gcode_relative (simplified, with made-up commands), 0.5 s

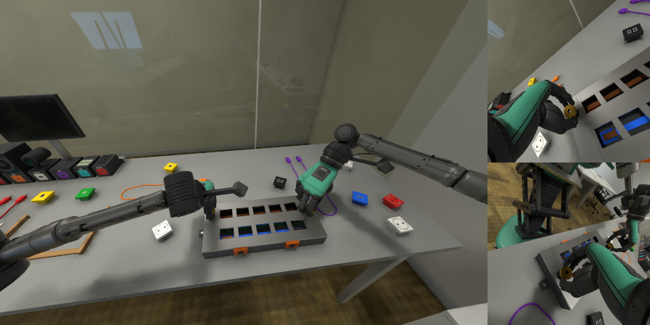R 481 -158 873, 0 1 -100, -68 73 0, 25, tips 15 26 124, 23 67 126, 6 67 125, -10 40 66, -21 39 60. L 446 140 872, 1 -2 -100, -98 -22 -1, 25, tips 15 -26 125, 23 -65 126, 7 -67 125, -10 -41 65, -21 -39 60. Base. Head 5 29. Camera 162 9 1279, 79 8 -61, 9 -100 -2

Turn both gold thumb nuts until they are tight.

T1 G91 G1 X-0.1 Y-0.3 Z-1.5 A0.2 B-0.2 C-50.5 S5.2
T1 M100 (thumb) 4.5 35.6 -16.4
T1 M100 (index) -2.6 -19.2 -7.2
T1 M100 (middle) -1.6 -17.7 -8.6
T1 M100 (ring) 0.0 0.0 -4.7
T1 M100 (little) 0.6 0.0 -2.9
T2 G91 G1 X-0.7 Y0.4 Z-0.5 A0.6 B-0.1 C-50.1 S4.3
T2 M100 (thumb) 2.9 -29.2 -10.0
T2 M100 (index) -1.8 16.7 -5.5
T2 M100 (middle) -1.2 15.2 -6.9
T2 M100 (ring) -0.9 0.0 -5.3
T2 M100 (little) 1.2 -0.3 -4.2
